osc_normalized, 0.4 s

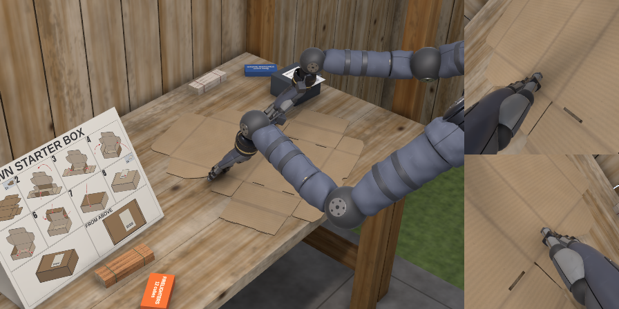R 655 -48 22, -28 -11 -95, 89 33 -30, 28, tips 55 104 75, 26 141 100, 4 153 102, -17 145 97, -40 121 88. L 598 264 22, -29 4 -95, -94 15 30, 29, tips 56 -104 74, 26 -141 100, 4 -154 102, -18 -145 97, -39 -121 88. Base. Camera -267 1485 1180, 49 -65 -58, -80 -60 1

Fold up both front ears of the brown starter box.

[-0.023, 0.006, -0.005, 0.000, -0.011, -0.016, 0.42, 0.000, 0.000, 0.000, 0.000, 0.000, 0.000, 0.004, -0.003, 0.008, 0.000, 0.000, 0.000, 0.006, -0.009, 0.013, 0.011, 0.006, -0.003, 0.003, 0.006, -0.024, 0.42, 0.000, 0.000, 0.000, 0.000, 0.000, 0.000, 0.002, -0.006, -0.007, 0.000, 0.000, 0.000, 0.000, 0.000, 0.000, 0.000, 0.000, 0.000]
